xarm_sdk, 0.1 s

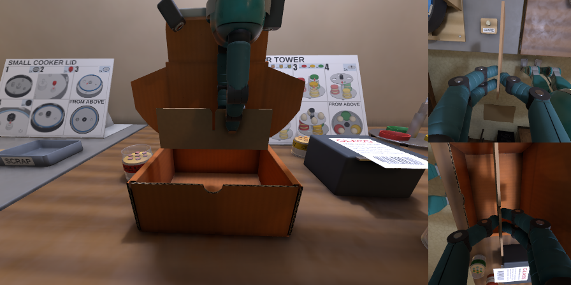R 407 -16 131, 6 0 -100, 100 0 6, 0, tips 0 -8 145, 12 7 146, -12 7 146. L 264 397 248, 10 7 -99, -1 -100 -7, 0, tips 0 6 145, 12 -7 146, -12 -7 146. Base. Head 2 21. Camera 200 3 177, 93 3 -36, 3 -100 0
right.set_servo_cartesian([407.0, -16.4, 131.1, 176.7, 0.0, 89.8])
right.set_gripper_position(0)
right.move_thumb(0.0, -7.7, 144.5)
right.move_index(11.5, 6.9, 146.1)
right.move_middle(-11.5, 6.9, 146.0)
left.set_servo_cartesian([264.0, 396.9, 247.7, -175.7, -5.6, -1.0])
left.set_gripper_position(0)
left.move_thumb(0.0, 6.5, 145.2)
left.move_index(11.5, -7.5, 146.1)
left.move_middle(-11.5, -7.4, 146.1)
base.move(0.0, 0.0, 0.0)
head.move(1.6, 21.0)

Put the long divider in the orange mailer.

right.set_servo_cartesian([407.0, -16.4, 128.1, 176.7, 0.0, 89.8])
right.move_thumb(0.0, 6.4, 137.5)
right.move_index(11.5, -5.2, 140.5)
right.move_middle(-11.5, -5.3, 140.5)
left.set_servo_cartesian([264.3, 396.9, 247.4, -175.7, -5.6, -1.0])
left.set_gripper_position(4)
left.move_thumb(0.0, -15.7, 133.0)
left.move_index(11.5, 12.4, 135.2)
left.move_middle(-11.5, 13.5, 135.2)
base.move(-0.1, 0.0, 0.0)
